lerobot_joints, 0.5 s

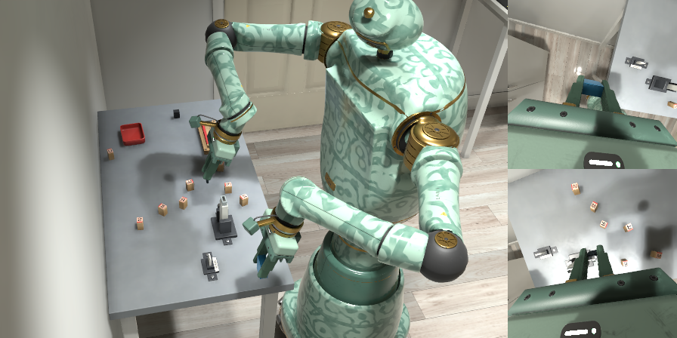R joints 98 27 -100 114 -146 101 67, 471 -89 158, 37 -6 -93, -16 -99 0, 18. L joints 97 66 -93 124 -133 91 26, 455 279 190, 33 -4 -94, -11 -99 1, 31. Torso joints 362. Base. Camera 787 1063 1205, -27 -70 -65, -94 33 3
{"right_j1.pos": 97.5, "right_j2.pos": 27.2, "right_j3.pos": -99.7, "right_j4.pos": 113.8, "right_j5.pos": -145.8, "right_j6.pos": 101.2, "right_j7.pos": 67.2, "right_grip.pos": 16, "left_j1.pos": 97.1, "left_j2.pos": 66.3, "left_j3.pos": -92.7, "left_j4.pos": 124.1, "left_j5.pos": -132.6, "left_j6.pos": 90.9, "left_j7.pos": 26.5, "left_grip.pos": 28, "t1.pos": 362.0, "forward.pos": 0.0, "left.pos": 0.0, "turn_left.pos": 0.0}

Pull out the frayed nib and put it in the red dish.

{"right_j1.pos": 95.4, "right_j2.pos": 43.9, "right_j3.pos": -101.6, "right_j4.pos": 113.1, "right_j5.pos": -148.6, "right_j6.pos": 92.5, "right_j7.pos": 60.8, "right_grip.pos": 0, "left_j1.pos": 97.2, "left_j2.pos": 66.3, "left_j3.pos": -92.7, "left_j4.pos": 124.1, "left_j5.pos": -132.6, "left_j6.pos": 91.0, "left_j7.pos": 26.5, "left_grip.pos": 1, "t1.pos": 362.0, "forward.pos": -0.1, "left.pos": -0.1, "turn_left.pos": 0.0}
